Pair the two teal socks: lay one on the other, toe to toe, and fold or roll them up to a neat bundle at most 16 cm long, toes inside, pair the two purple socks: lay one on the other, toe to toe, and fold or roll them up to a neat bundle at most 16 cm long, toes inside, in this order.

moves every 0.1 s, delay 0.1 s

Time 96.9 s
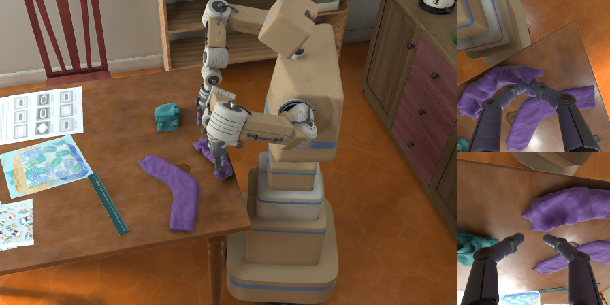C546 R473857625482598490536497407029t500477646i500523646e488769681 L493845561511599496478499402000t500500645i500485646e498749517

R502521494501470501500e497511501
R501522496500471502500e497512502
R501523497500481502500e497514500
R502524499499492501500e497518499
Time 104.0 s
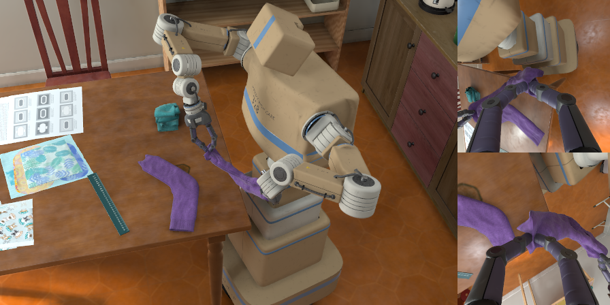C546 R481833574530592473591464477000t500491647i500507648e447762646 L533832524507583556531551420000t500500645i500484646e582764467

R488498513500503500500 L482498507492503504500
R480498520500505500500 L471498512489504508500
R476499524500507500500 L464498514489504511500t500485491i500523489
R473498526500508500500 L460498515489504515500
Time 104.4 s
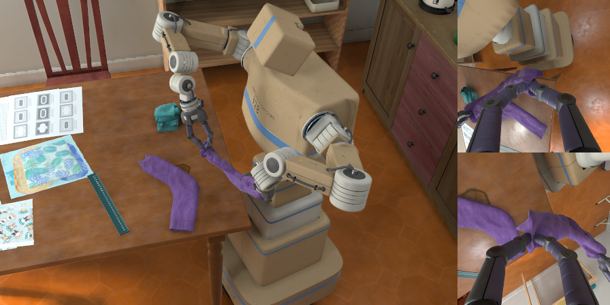C546 R475832580528592472589464472000t500491647i500507648e445763655 L524832527503589545524543413000t500500645i500484646e570757470

R472498526500508500500 L458498515491504517500t500482489i500527486
R471498527501508500500 L456499516493504518500t500479487i500531483e470488514
R472498527501508500500 L456499515495504516500t500477485i500535480
R472498526500508501500 L456499514497505511500t500474482i500539476
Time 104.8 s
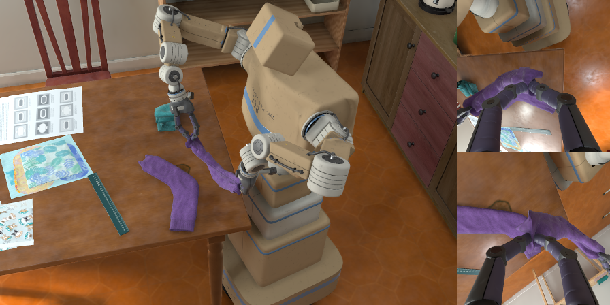C546 R463832590525592469585464462000t500491647i500507648e445764668 L506832532485593534510536407000t500500645i500484646e557751476

R472498526500508501500 L455498515499507506500t500472479i500542472
R473499524500508500500 L457498514500507502500
R475499522500507500500e505500519 L459499513500507502500
R481499518501506500500 L467499511500505502500
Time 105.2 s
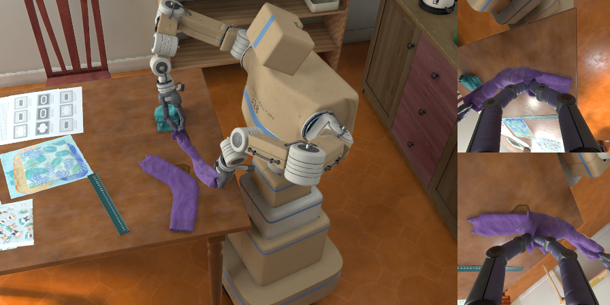C546 R451832600521591466580463452000t500491647i500507648e447765679 L487832538482592534498535406000t500500645i500484646e542751483

R487498513501504501500 L477498508500504502500
R494498507 L488498504t500474481i500540475
R499498502500501500500 Lt500479486i500532482
R501498499500501500500 L501499499t500485491i500524489
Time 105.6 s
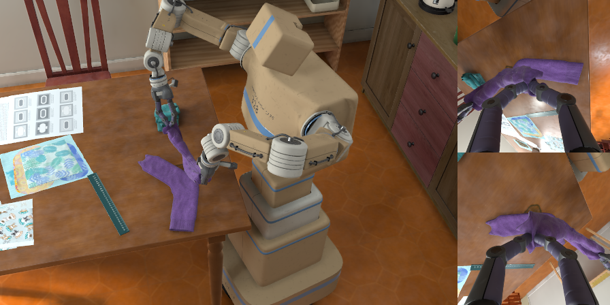C546 R445832605519592465578464449000t500491647i500507648e447765682 L478832541483592535493535406000t500500645i500484646e537752487

Lt500487493i500521491
hold
hold
R502499499
L502499499
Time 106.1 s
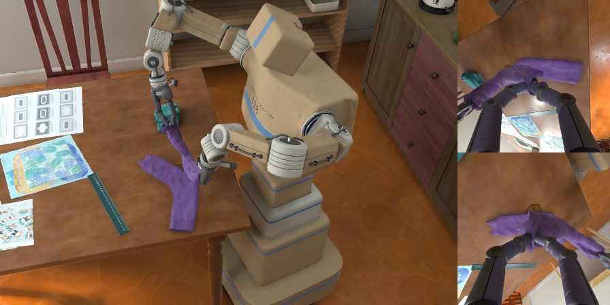C546 R445832605519592465577464448000t500491647i500507648e447765682 L478832541482592535493535406000t500500645i500484646e537752487

R502499499
hold
hold
hold
R502506500501500501500 L501506500499500499500
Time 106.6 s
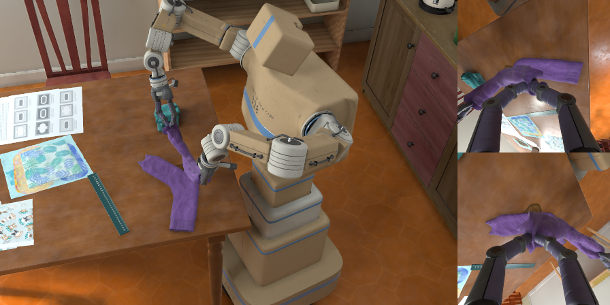C546 R445832604519592465577464448000t500491647i500507648e447765681 L478832541482592535493535406000t500500645i500484646e537752487

R501514499502500501500 L500515499498500499500e490503506
R497525498504500502500 L497525498496500498500
R492531496506500503500 L493531495494500498500
R486535493507501504500 L487535492493500497500
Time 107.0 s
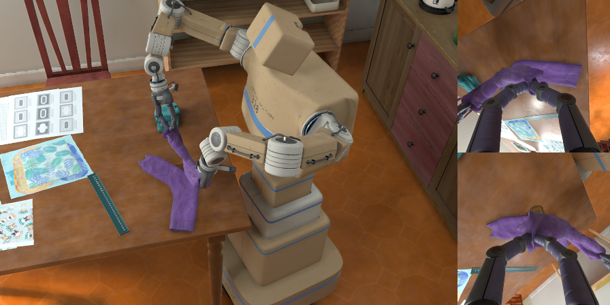C546 R444840604517593469578468447000t500491647i500507647e445768677 L477840540485594532494531405000t500500645i500484646e532754490

R481533490507501505500t500523488i500471483 L482533489493500497500t500485491i500523489
R479530490507500505500t500526486i500467479 L480531488492500498500t500482489i500527486
R480528490507500505500t500529483i500463475 L481529488492499498500t500479487i500531483
R482526492507501505500t500532481i500460471 L483526489493499499500t500477484i500535479
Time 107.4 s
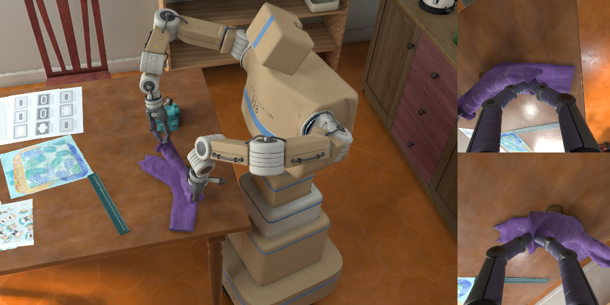C546 R436854600512597479580478444000t500491647i500507647e442773664 L469854535489597522495521402000t500500645i500485646e521762497

R484524493506501505500t500534478i500456466 L486524490493500499500t500474482i500539476
R486522494505500505500t500535477i500455464 L488523492493500499500t500472479i500542472
R488520495505500505500 L489521493494500499500
R490518496505500504500t500531482i500460472 L491518493494500500500t500476484i500536479
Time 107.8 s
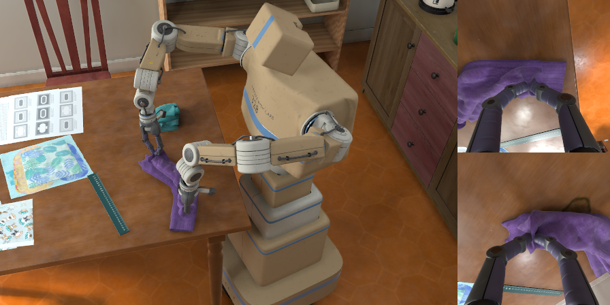C546 R429865597506599487580488442000t500491647i500507647e442777653 L463865531492599512496512401000t500500645i500485645e515768505

R493514496504500503500t500526485i500466478 L494514495495500500500t500482489i500528486
R497507498t500520490i500474486 L498508497t500487493i500520492
Ri500475486 L500502499
R501498501500501501500
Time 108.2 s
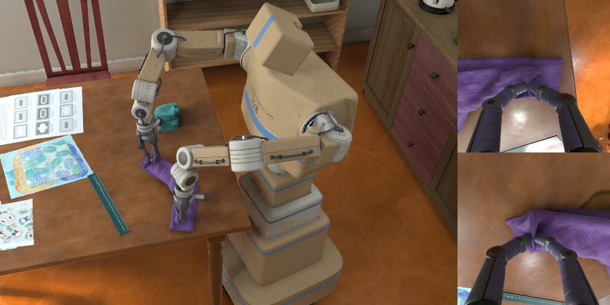C546 R426870596503600492581493441000t500491647i500507647e442779649 L461870529493599507496507400000t500500645i500485646e512771508

R501498500 Li500521491
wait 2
Rt500519491i500476487 Li500520491
Rt500509494i500487492 Lt500495496i500514494
Rt500489498i500510498 Lt500511500i500502499
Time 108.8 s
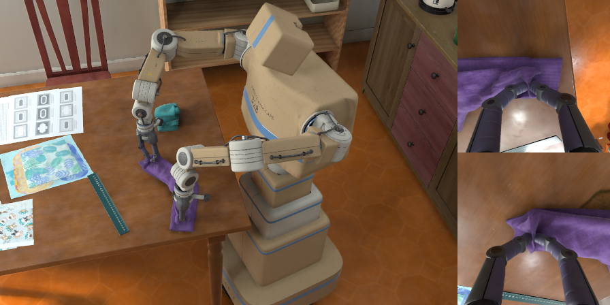C546 R426870596502600492580493441000t500491647i500508647e442779649 L461870529492599507496507400000t500501645i500485646e512771508

Rt500476499i500526500 Lt500521501i500493501
Rt500473500i500529501 Lt500522501i500490502
Rt500483500i500521501 Lt500514501
Rt500494500i500509500 Lt500505500i500496501
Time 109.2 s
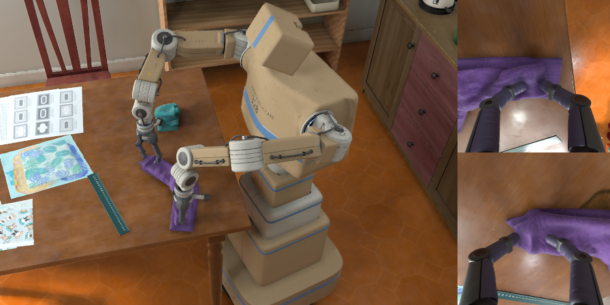C546 R426870596502600492580493441052t500465646i500533647e442779649 L461870529492599507496507400029t500523646i500478647e512771508

Li500499500
hold
Rt500501500
L501497500
R502492500 L501491500
R502484500 L502484500
R501475500e503483498 L502476500
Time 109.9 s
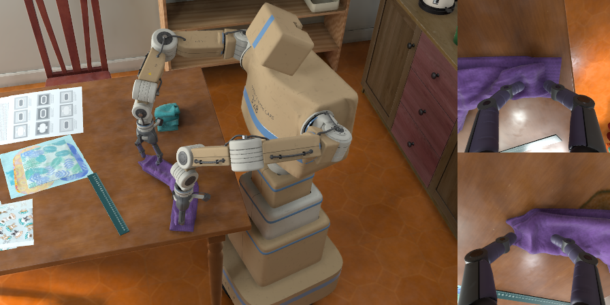C546 R426868596502600492580493441054t500465646i500535647e443777649 L460868529492599507496507400030t500524646i500477647e513769508

R501471500 L503469498
R502473500 L505463494499500501500
R502479500 L507460490498500501500
R501487500 L509457485496499502500
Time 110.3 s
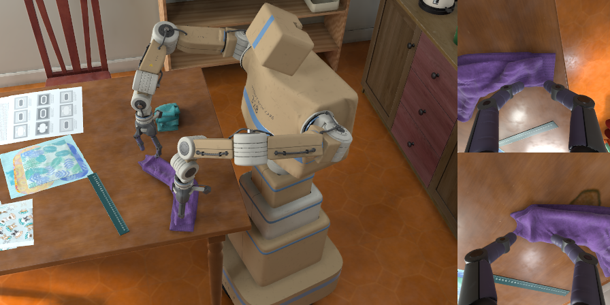C546 R426858596502600491580493441054t500465646i500535647e444770650 L461855527491599506496506400030t500524646i500477647e517760506

L511459482495499502500
L510468484496500502500
L507480489498500501500
L504490495
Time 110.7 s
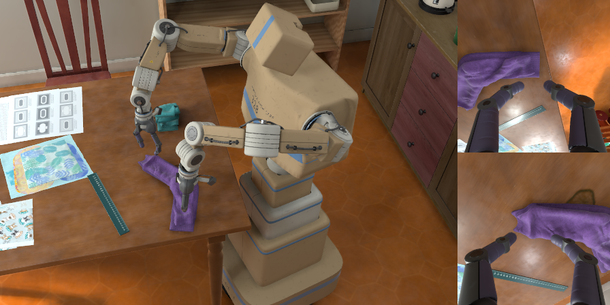C546 R426856596502600492580493441054t500465646i500535647e444770650 L465841521488599501496500400031t500524646i500477647e524751503

hold
hold
hold
B501501505
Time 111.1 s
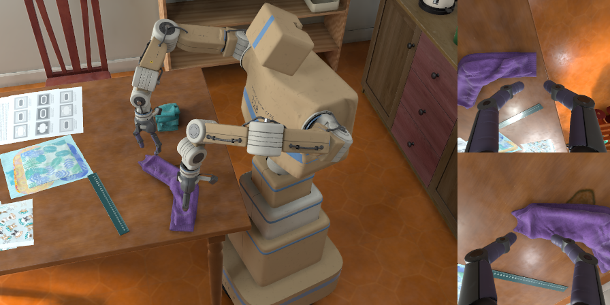C546 R426856596502600492580493441054t500465646i500535647e444770650 L465840520488599500497500400031t500524646i500477647e524751503

B503505518
B505511536
B507516552
B509518561
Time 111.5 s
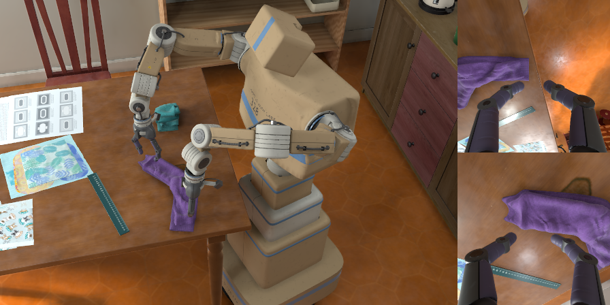C546 R427856580503600492585493448054t500465646i500535647e440770635 L473840508488599499506500400031t500524646i500477647e533751496

B509518563
B509518561
B507515550
B505509532
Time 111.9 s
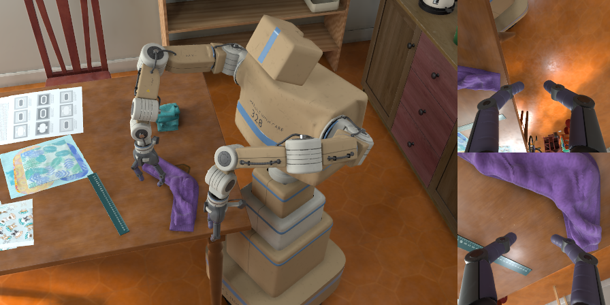C546 R433856551504600493593493463054t500465646i500535647e436770608 L491840488488599498522500403031t500524646i500477647e552751487

L501498502499500500500 B502504514
hold
hold
hold
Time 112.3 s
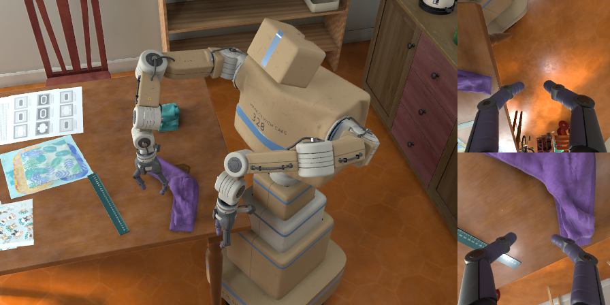C546 R434856548504600493594493466054t500465646i500535647e436770604 L493839486488599496525499403031t500524646i500477647e555750486

hold
R501498507500501500500
R500498516501503500500
R498498529502505501500
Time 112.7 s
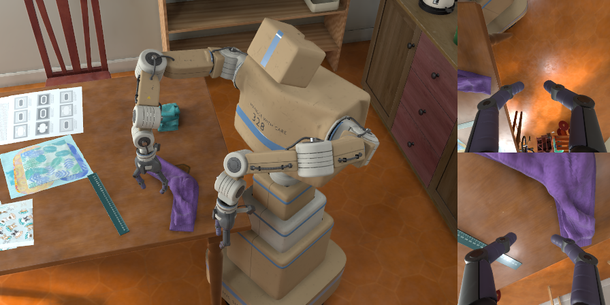C546 R434856550504600493593493464054t500465646i500535647e435770607 L493840485489599497525499403031t500524646i500477647e554751486

R497498540502507501500
R496498548503508501500e491493537
R496499550503508500500e494491537
R496498551503509500500
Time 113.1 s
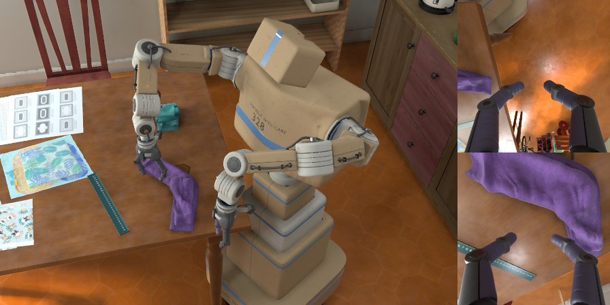C546 R431856569502600496589496454054t500465646i500535647e431767622 L493839486489599496525499403031t500524646i500477647e554751486

R496498550503509500500
R496498548504508501500
R496498545504508501500
R498498533503506501500
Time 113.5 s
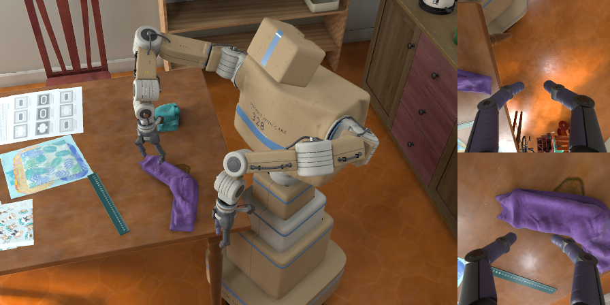C546 R429856589501600499582499443054t500465646i500535647e430768639 L493839486489599496525499403031t500524646i500477647e554751486

R499499521502504500500e502497513
R500498510
hold
hold
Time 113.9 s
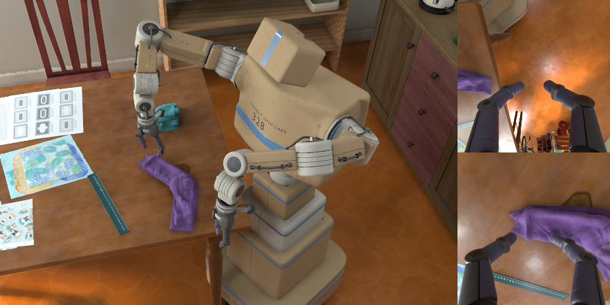C546 R428856594501600501580500440054t500465646i500535647e431767644 L493840486489599496525499403031t500524646i500477647e554751486

hold
R501505500
R501513500
R500523499500500501500
R500530498
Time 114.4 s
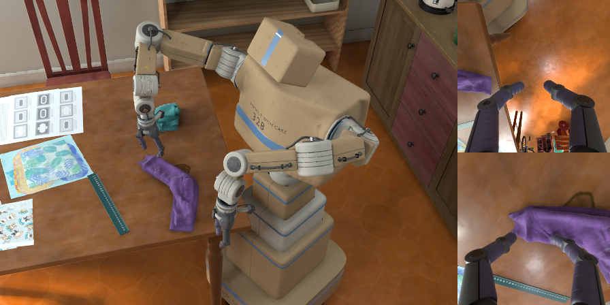C546 R428860594501600501580500440054t500465646i500535647e430770642 L493839486489599496525499403031t500524646i500477647e554751486

R501529499
R501523499
R501516500
R501510500
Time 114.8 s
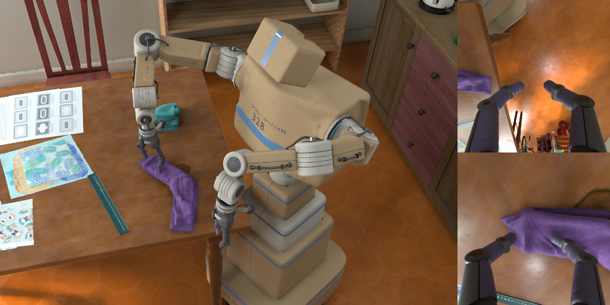C546 R428871594501600501580500440054t500465646i500535647e428776640 L493840486489599496525499403031t500524646i500477647e554750486

R502504500
R501502501
hold
hold
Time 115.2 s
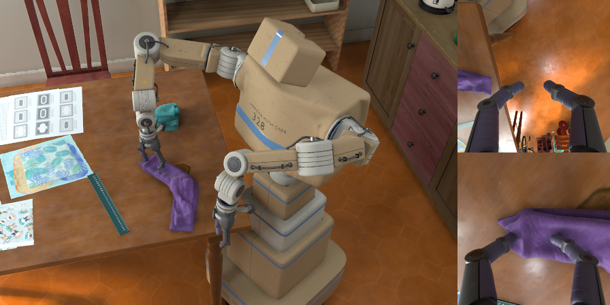C546 R428873594501600501580500440053t500465646i500534646e428777640 L493839486489599496525499403031t500524646i500477647e554751486

Rt500505500i500496501
R501501501
R501500501t500505500
R501500501501500501500t500505500i500495501
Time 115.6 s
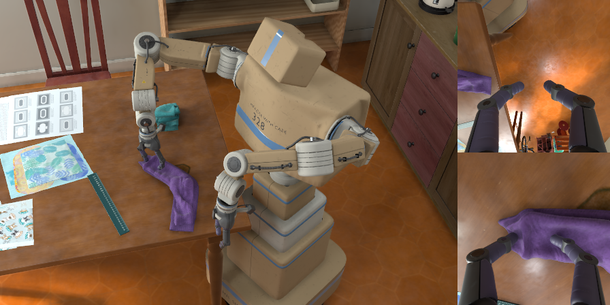C546 R428873593501600500580499440048t500469646i500534646e428777640 L493840486489599496525499403031t500524646i500477647e554751486

Rt500505500
Rt500505500
Rt500505500i500501500
Rt500505500i500501500
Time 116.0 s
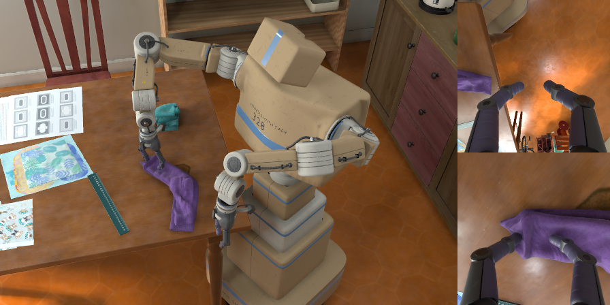C546 R428873593501600500580499441041t500474646i500532647e428777640 L493840486489599496525499403031t500524646i500477647e554751486

Rt500506500
Rt500505500
Rt500505500
Rt500505500
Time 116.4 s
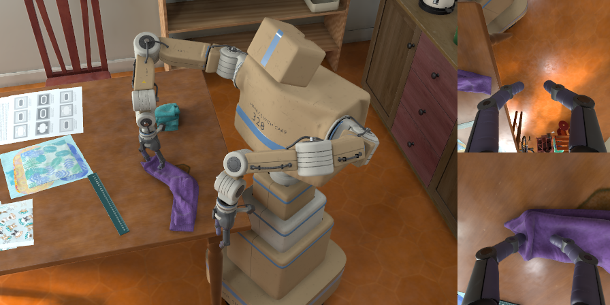C546 R428873594501600501580499441036t500481646i500534646e428777640 L493840486489599496525499403031t500524646i500477647e554751486

Rt500505500
Rt500505500
Rt500505500
Rt500505500
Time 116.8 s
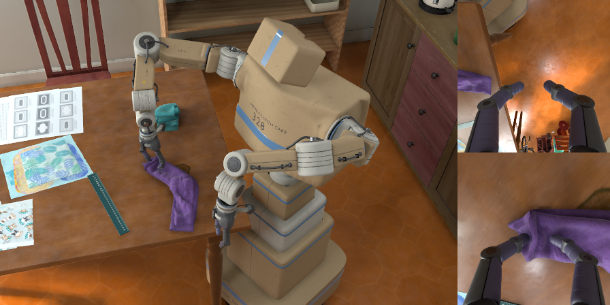C546 R428873594501600501580500441030t500487646i500534646e428777640 L493839486489599496525499403031t500524646i500477647e554751486

Rt500505500
Rt500506500
Rt500506500
Rt500506500
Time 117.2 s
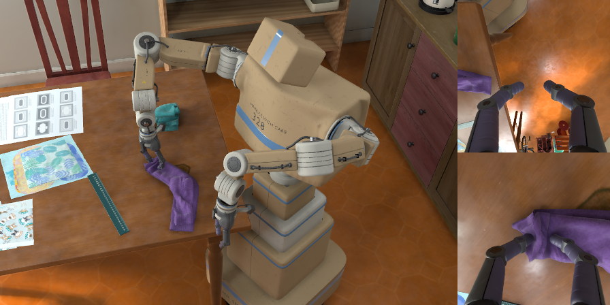C546 R428873594501600501580500441023t500494646i500534646e428777640 L493839486489599496525499403031t500524646i500477647e554751486

Rt500505497i500492499
Rt500516490i500472493
Rt500525482i500457482
Rt500525482i500458479
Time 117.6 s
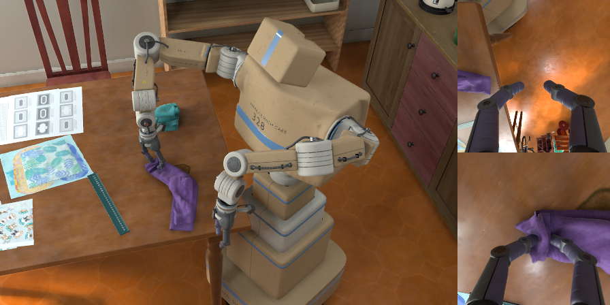C546 R428873594501600501580500441004t500503642i500523644e428777640 L493840486489599496525499403031t500524646i500477647e554751486

hold
R501500500i500461480
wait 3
R501500501
hold
R501501501
hold
hold
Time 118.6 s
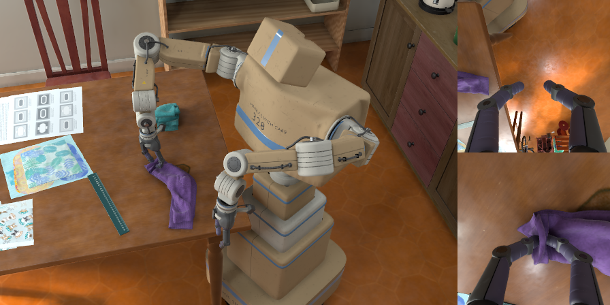C546 R428873594501600501580500441002t500504642i500523644e428777640 L493839486489599496525499403031t500524646i500477647e554751486

R502493498501501500500
R505484494501503501500
R508472488500505501500t500524483
R512465484500507500500
R516462478500512500500
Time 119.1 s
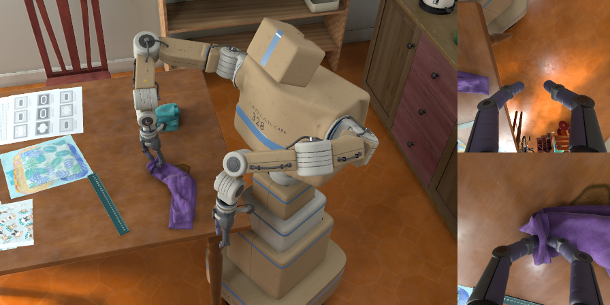C546 R430866590500600501577500437002t500504642i500523644e429772637 L493840486489599496525499403031t500524646i500477647e554751486

R519463473501517500500i500460479e507472473
R521466468501519501500e509471467
R522469466500519501500e512473466
R524475463500520500500e514477463
